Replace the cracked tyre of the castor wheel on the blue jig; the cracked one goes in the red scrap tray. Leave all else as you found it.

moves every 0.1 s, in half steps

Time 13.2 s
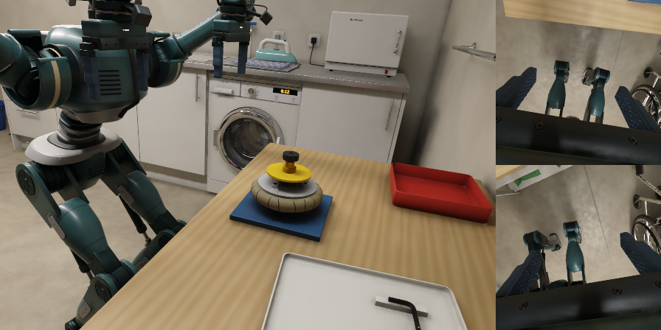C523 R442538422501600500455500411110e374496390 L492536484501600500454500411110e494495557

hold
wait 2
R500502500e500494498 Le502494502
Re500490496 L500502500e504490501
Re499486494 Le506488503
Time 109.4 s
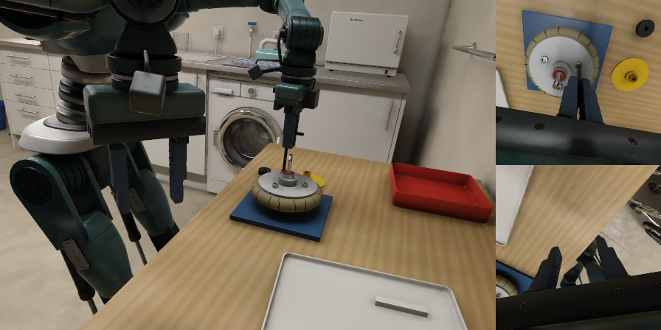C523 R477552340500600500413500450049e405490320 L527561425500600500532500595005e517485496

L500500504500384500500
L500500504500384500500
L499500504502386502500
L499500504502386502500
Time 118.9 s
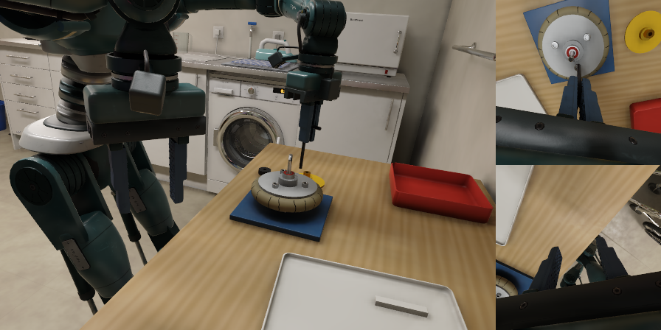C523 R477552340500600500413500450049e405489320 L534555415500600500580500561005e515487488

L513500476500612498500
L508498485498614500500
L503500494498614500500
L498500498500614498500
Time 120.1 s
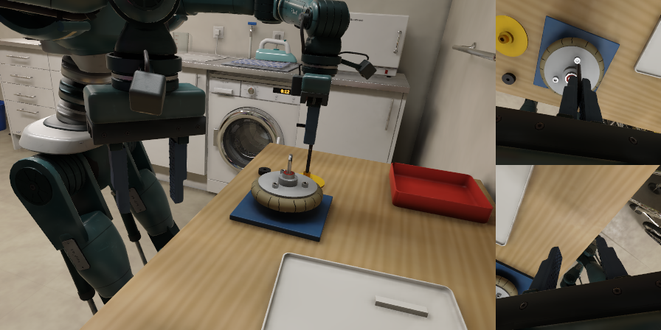C523 R477552340500600500413500450049e405489320 L535555414500600500466500406005e515491486

L500500504500592500500
L500500502500570500500
L500500500500538500500
L500500498500512500500
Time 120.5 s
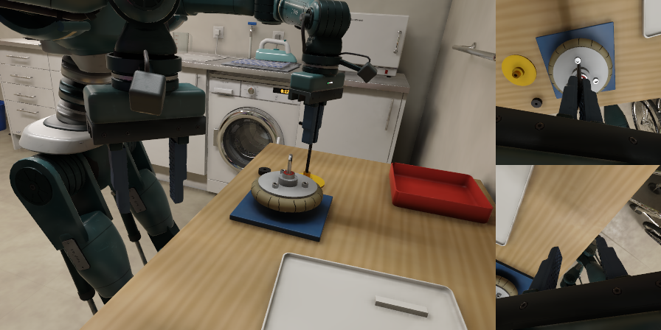C523 R477552340500600500413500450049e405489320 L535555414500600500430500428005e515492486

hold
hold
L500510502500476500500
L500520504500454500500
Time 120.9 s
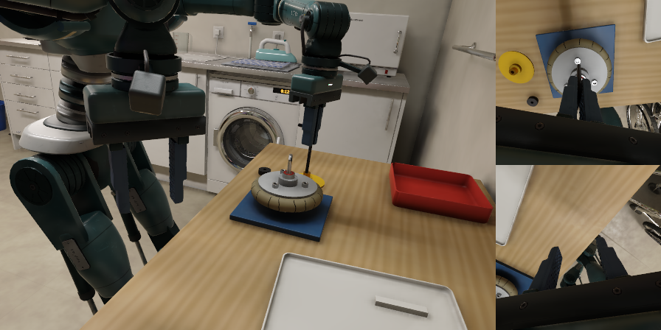C523 R477552340500600500413500450049e405489320 L535556414500600500439500421005e515492486

L500524502500444500500e500504502
L500522500500448500500
L500512498500468500500
hold
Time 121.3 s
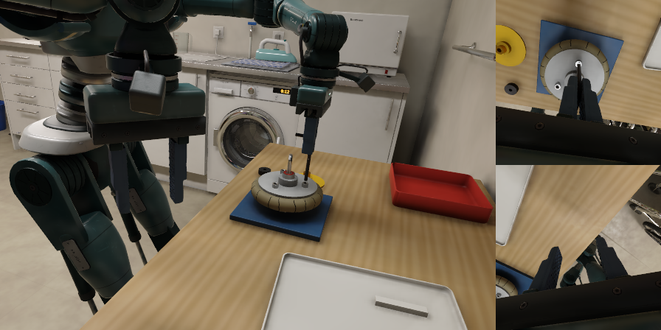C523 R477551340500600500413500450049e405490320 L535560414500600500466500406005e515494486

hold
L500504500
L500508500
L500510500
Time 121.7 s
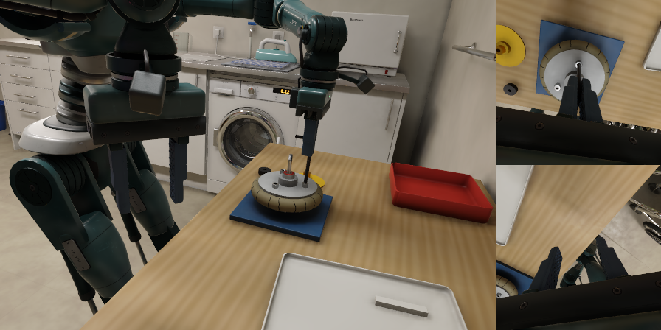C523 R477552340500600500413500450049e405490320 L535561414500600500466500406005e515494486

L500510500
L500508500
hold
hold
hold
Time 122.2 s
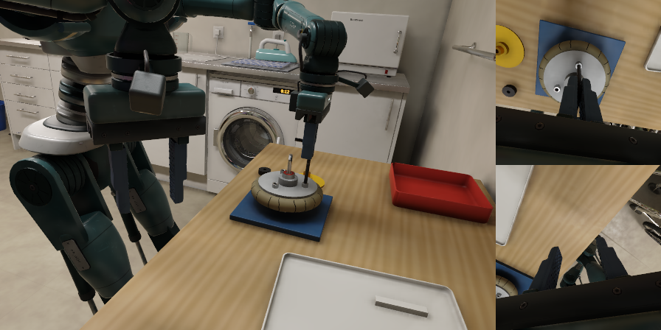C523 R477552340500600500413500450049e405490320 L535562414500600500465500406005e515495485

L500500500500486500500
L500500498500472500500
L500500498500464500500
L500500498500458500500
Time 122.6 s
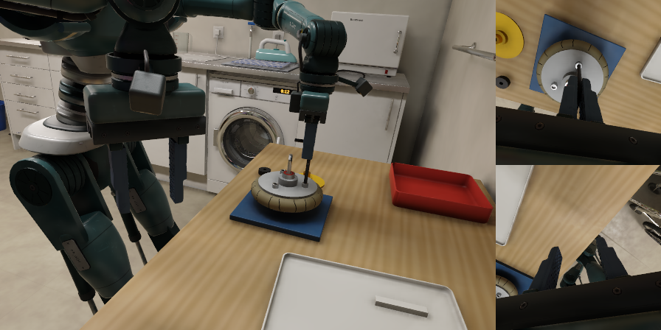C523 R477552340500600500413500450049e405490320 L535562414500600500478500402005e515495485

L500500498500450500500
L500500498500442500500
L500500498500422500500
L502500498500400502500
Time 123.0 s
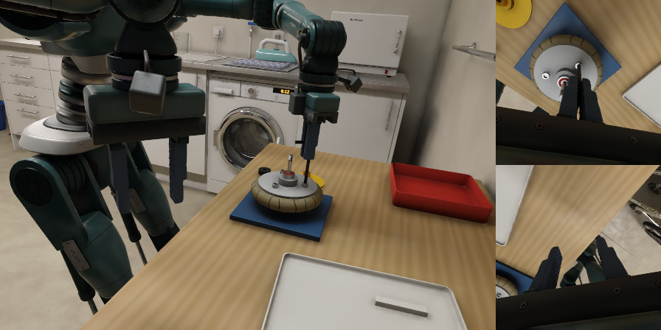C523 R477552340500600500413500450049e405490320 L535562414501600500529500404005e515495485

L502500498500392502500
L502500498500390500500
L502500498502392500500
L504500498502390502500
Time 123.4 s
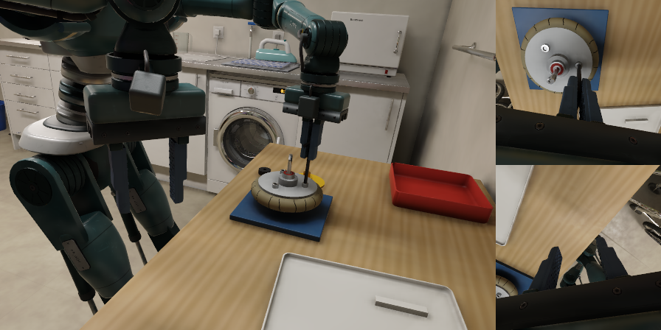C523 R477552340500600500413500450049e405490320 L535562413500600500590500456005e514494484

L504500500500390502500
L504500500500390500500
L502500502500390500500
L502500502500392500500
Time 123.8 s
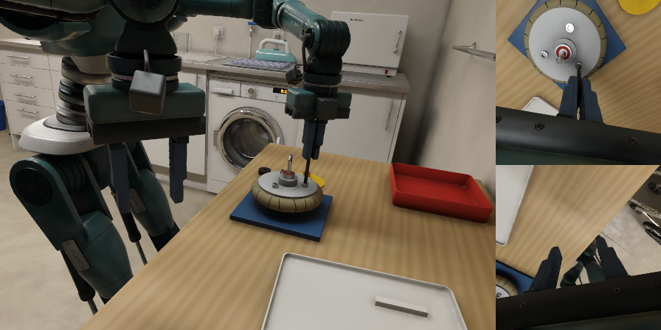C523 R477552340500600500413500450049e405490320 L536562413500600500593500536005e514494483

L502500502500392502500
L502500502502390502500
L502500502502390502500
L500500504500392500500
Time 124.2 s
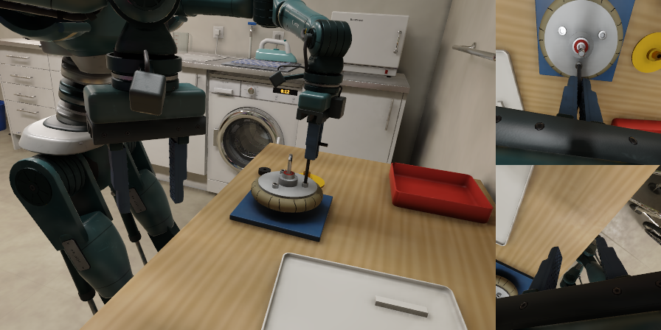C523 R477552340500600500413500450049e405490320 L537562413500600500546500589005e514493483

L500500504500390500500
L500500504500390502500e502488500
L498500502500390502500
L498500502502390500500
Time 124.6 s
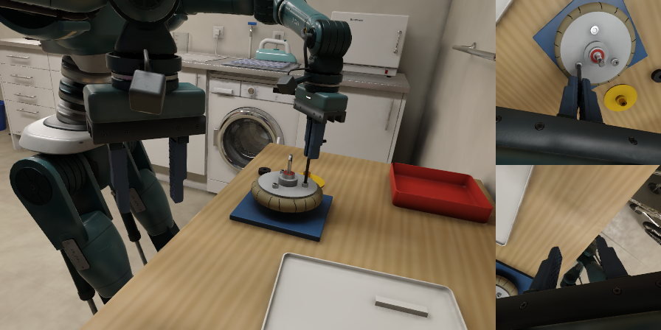C523 R477551340500600500413500450049e405489320 L537562414500600500456500590005e514491484

L496498502500392500500
L496498502500394502500
L498500502500410502500
L498498500500434502500
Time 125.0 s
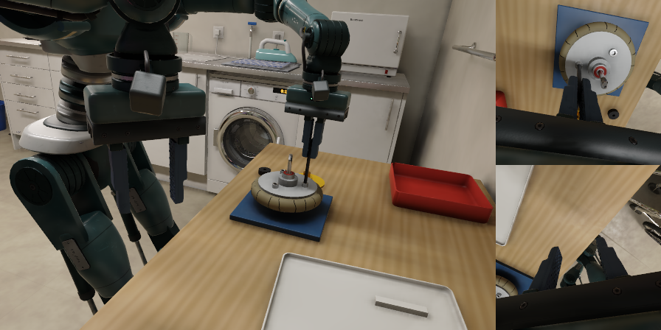C523 R477552340500600500413500450049e405489320 L536562415500600500406500535005e515490484

L498492500500468500500
L500486500500500500500
L502488500500526500500
L502494500500548500500
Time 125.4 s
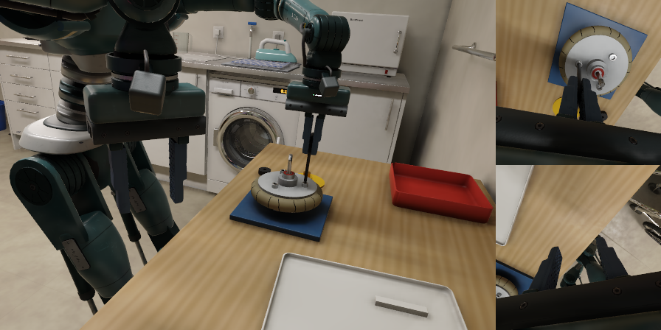C523 R477551340500600500413500450049e405489320 L536560415500600500404500529005e515489485

L502498500500578500500
L504498498500602498500
L504500498498614498500
L501500496500616500500
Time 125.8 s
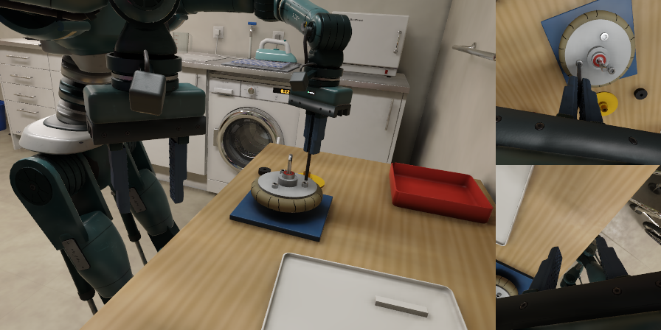C523 R477552340500600500413500450049e405489320 L537560414500600500446500584005e515490485

L501500496500614500500
L500500496498614498500
L500500496498616498500
L498500496500616500500
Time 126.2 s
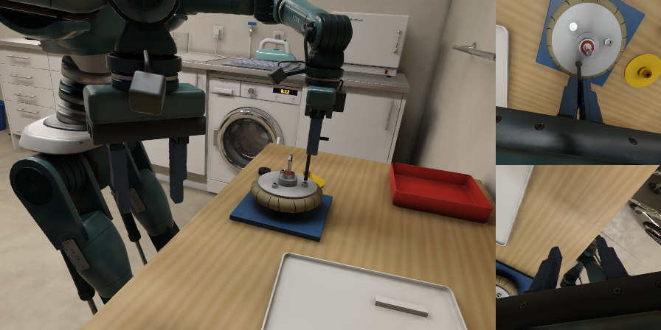C523 R477552340500600500413500450049e405489320 L537560414500600500530500595005e514492484

L498500496500616500500
L498500496498616498500
L496500499498614498500
L496500500500614500500
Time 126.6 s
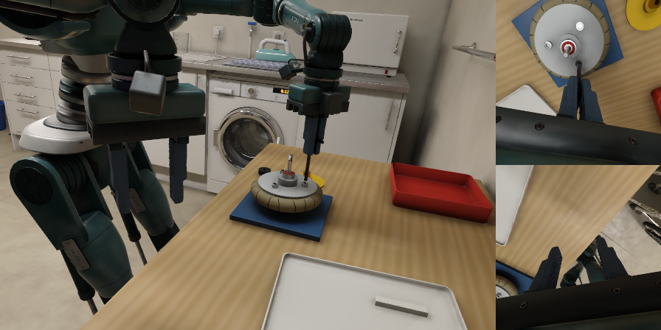C523 R477552340500600500413500450049e405489320 L536560413500600500592500539005e514493484

L496500500500616500500
L496500499500616498500
L496500500500614498500
L496500502500614500500
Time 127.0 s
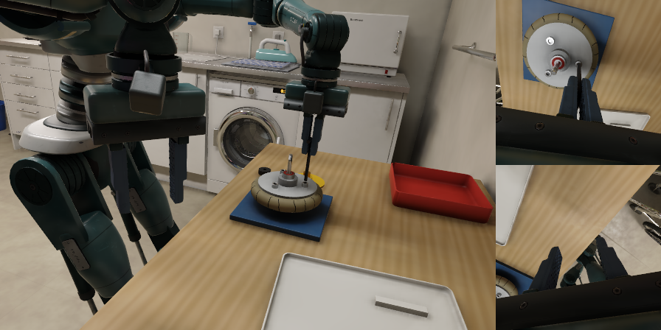C523 R477552340500600500413500450049e405489320 L535560413501600500593500464005e514493484

L498500502500614500500
L499500504498616500500
L499500504498616500500
L500500504500616500500
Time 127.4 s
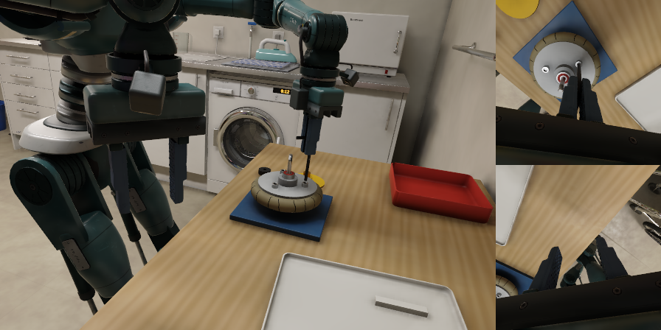C523 R477552340500600500413500450049e405489320 L535560414500600499522499402005e515494485

L500500504500614498500
L500500504500612498500
L500500504500594500500
L500500502500570500500
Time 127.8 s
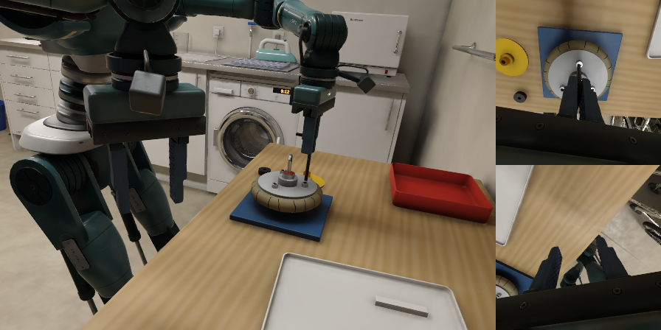C523 R477552340500600500413500450049e405489320 L535560415500600500445500416005e515495486

L500500500500540500500
L500498500500518500500
hold
hold
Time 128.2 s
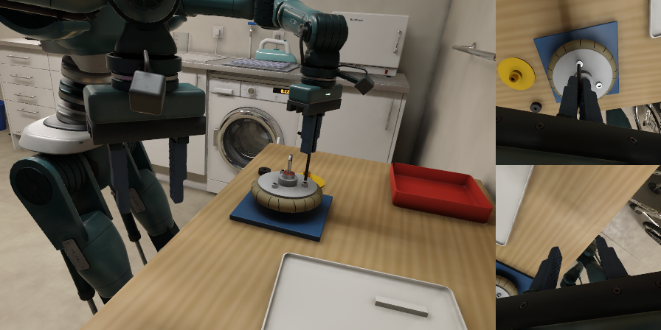C523 R477552340500600500413500450049e405489320 L535560415500600500430500429005e515495486

hold
L500502498
L500506498
L500510498
L500512500
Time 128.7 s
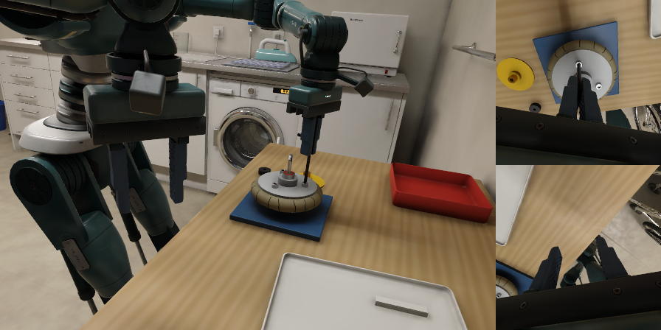C523 R477552340500600500413500450049e405489320 L535561414500600500430500429005e515495486

L500508500
L500504500
hold
hold
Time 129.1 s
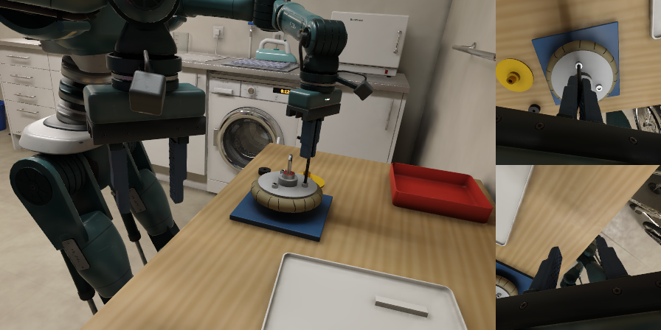C523 R477552340500600500413500450049e405489320 L535562414500600500430500429005e515496486

L500500500500474500500
L498500500500444500500
L498500498500416500500
L498500498500396502500
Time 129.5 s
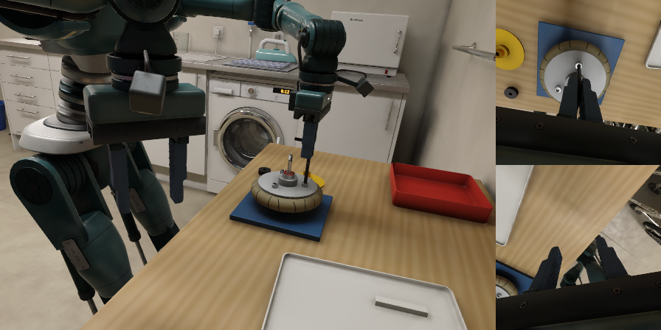C523 R477552340500600500413500450049e405489320 L535562414500600500471500404005e515496486

L500500496500386502500
L500500496502384502500e497492492
L501500496502384502500
L501500496500384500500
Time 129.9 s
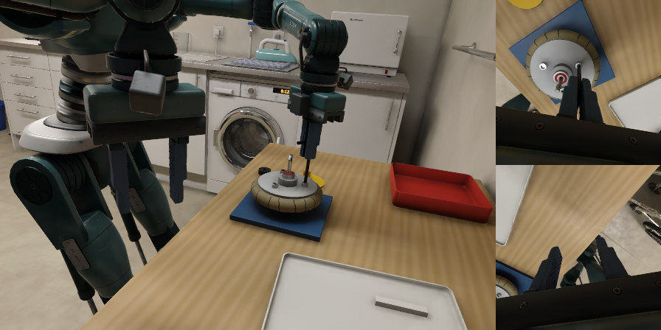C523 R477551340500600500413500450049e405489320 L535562413500600500546500411005e514495484

L502500498500386500500
L502500498500386500500
L504500498500384502500
L504500500500384502500
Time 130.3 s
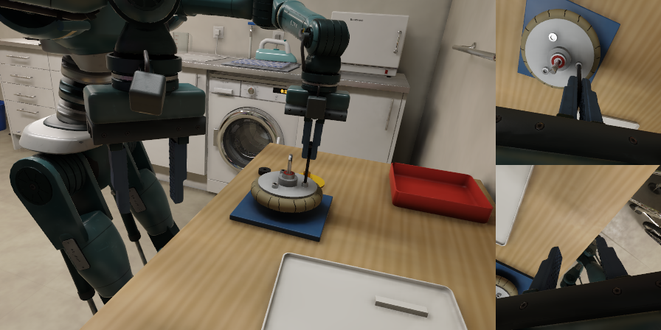C523 R477552340500600500413500450049e405489320 L536562413500600500599500489005e514494483

L504500500500384500500
L502500500500384500500
L502500502500384502500
L502500502500384502500
